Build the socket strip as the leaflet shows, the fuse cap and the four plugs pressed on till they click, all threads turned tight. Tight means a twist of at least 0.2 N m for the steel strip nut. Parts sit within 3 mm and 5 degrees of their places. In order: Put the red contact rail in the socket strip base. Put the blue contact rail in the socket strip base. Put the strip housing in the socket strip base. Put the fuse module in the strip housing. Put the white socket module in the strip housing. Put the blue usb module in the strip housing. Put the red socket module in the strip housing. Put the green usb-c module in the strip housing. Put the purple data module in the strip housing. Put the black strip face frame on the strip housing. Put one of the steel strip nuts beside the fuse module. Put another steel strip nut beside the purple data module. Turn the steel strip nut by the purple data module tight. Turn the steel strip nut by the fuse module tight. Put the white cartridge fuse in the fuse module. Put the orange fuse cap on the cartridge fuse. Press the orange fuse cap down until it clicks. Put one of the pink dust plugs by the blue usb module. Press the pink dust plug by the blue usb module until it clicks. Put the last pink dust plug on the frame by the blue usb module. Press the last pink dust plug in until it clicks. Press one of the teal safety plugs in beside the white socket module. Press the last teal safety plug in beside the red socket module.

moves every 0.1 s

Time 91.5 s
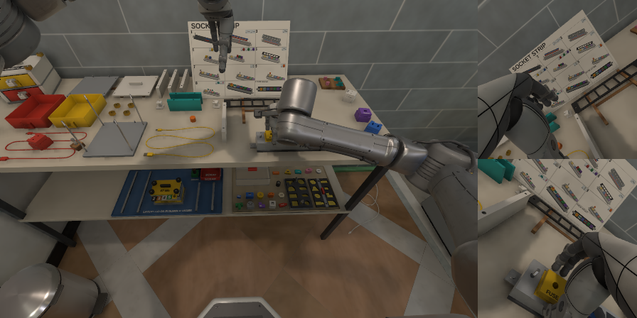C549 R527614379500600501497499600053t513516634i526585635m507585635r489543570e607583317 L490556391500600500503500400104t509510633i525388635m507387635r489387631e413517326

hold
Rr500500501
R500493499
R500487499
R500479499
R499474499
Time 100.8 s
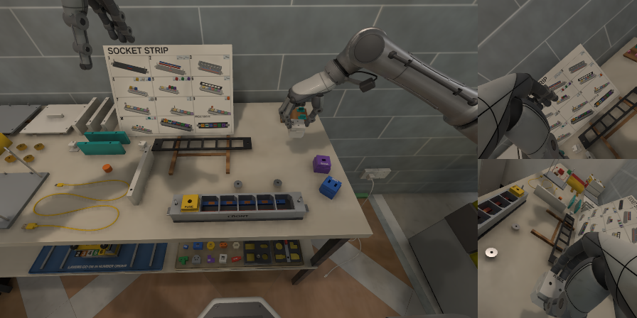C548 R542595369500600500400500502034t514524634i525575635m506575635r489547560e626562309 L438534350500600501487501401104t509510633i525388635m506387635r489387631e364513286

R476500478499482500500t501527492 L476490481
R477499479500482500500t501527492 L487494489499501500500
R477499480500482500500t501527492 L496497495
R477500479499482500500t501527492e482501515
R476499479499482500500t500527492e483500514
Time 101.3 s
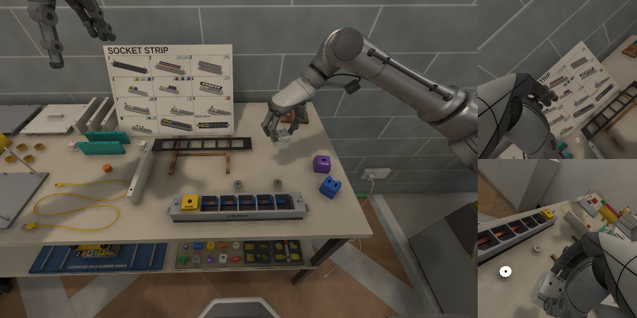C549 R528595358501600500406501467034t514524634i525575635m506575635r489547560e618564316 L433532346500600500486500401104t509510633i525388635m507387635r489387631e360513278

R476498478500482500500t500527492
R476499478500482500500t500527492
R476499478500482500500t500527492
R477499479499482500500t500527492
R477499479499482500500t500527492m500487496
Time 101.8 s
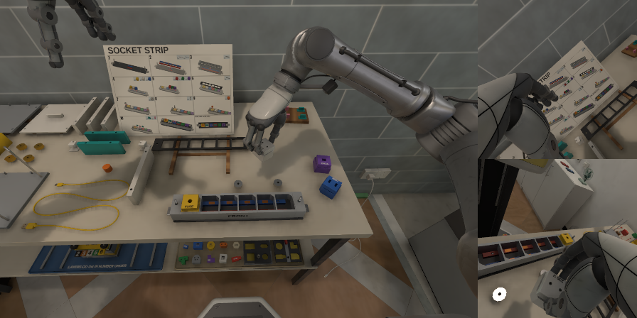C548 R515594347501600500423501437034t514524634i525575635m506575635r489547560e607565324 L433532346500600500486500401104t509510633i525388635m507387635r489387631e360513278

R477499479500482500500t500527492
R476499478500483500500t500527492i499486497
R476499478500483500500t500527492
R477499478500482500500t499527492
R477499479499482500500t499527492
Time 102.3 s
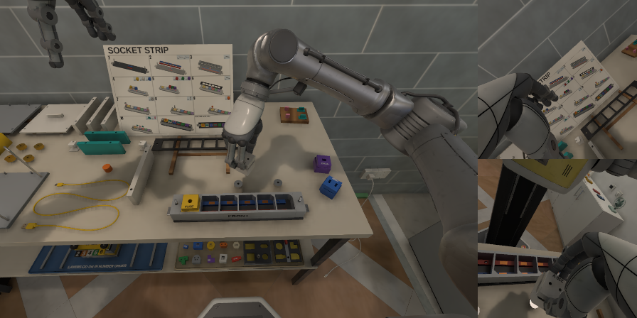C548 R502594335501600501449501414034t514524634i526575636m507575635r489547560e592566331 L433532346500600500486500401104t509510633i525388635m507387635r489387631e360513278

R477499479499482500500t499527492 L501499499
R477499479500482500500t499527492
R477499478500482501500t499527492
R477499478500482501500t499527492
R477500478500483500500t499527492e466497506
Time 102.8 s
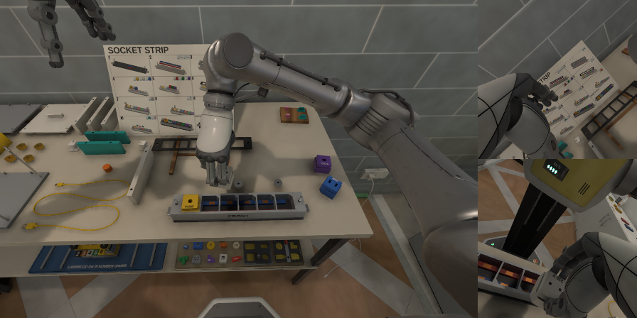C548 R490594325500600501478501402034t514524634i526575636m507575635r489547560e573566336 L433532346500600500486500401104t509510633i525388635m507387635r489387631e360513278

R477500478500483500500t499527492e466487506
R480506481500484500500t499527492e471485505
R486517486500489500500t499527492
R493523492500494500500t499527492
R499521497t499527492
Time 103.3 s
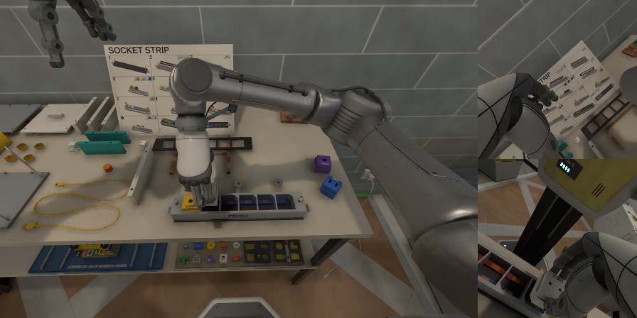C548 R480603316502600501503500400034t514524634i526575636m507575635r489547560e560564337 L433532346500600500486500401104t509510633i525388635m507387635r489387631e361513279

R501515499500499501500t499527492
R501506499t499527492
Rt499527492
Rt499527492
Rt499527492
Rt499527492
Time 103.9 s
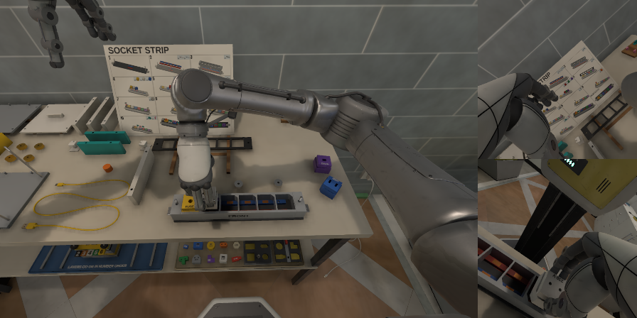C548 R480605316501600501503501400034t514524634i526575636m507575635r489547560e560567337 L433532346500600500486500401104t509510633i525388635m507387635r489387631e361513278

R502499499t499527492
R503499499t499527492 L502498498
R503499499t499527492 L503498498
Rt499527492
Rt499527492
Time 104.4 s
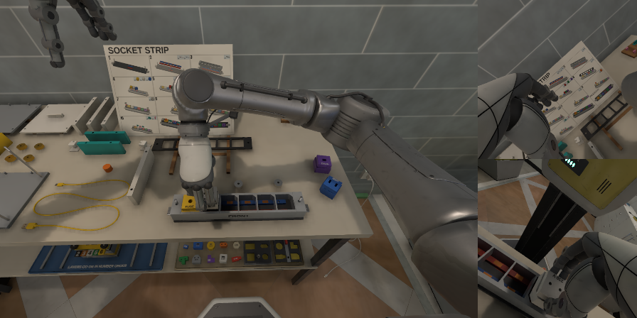C548 R481605316501600501503501400034t514524634i526575636m507575635r489547560e561567337 L434532346500600500486500401104t509510633i525388635m507387635r489387631e361513279

Rt498527492
Rt498527492
R500499498502500498500t498527492
R500498497504500495500t498527492
R499498496505500494500t498527492
R499498496505501494500t498527492
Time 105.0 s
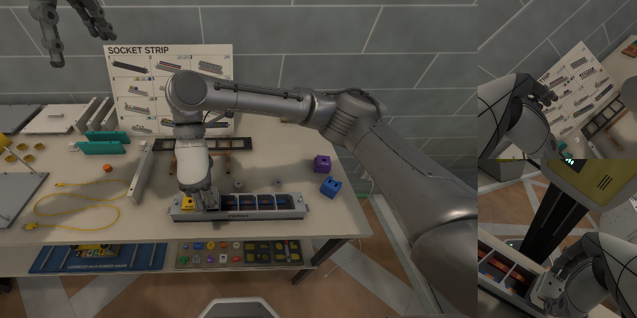C548 R481605316507600505503505400034t514524634i526575636m507575635r489547560e558565337 L434532346500600500486500401104t509510633i525388635m507387635r489387631e361513279

R500500497t498527492
R501502498501500499500t498527492
R501503499t498527492
R501503499t498527492
R500502497t498527492
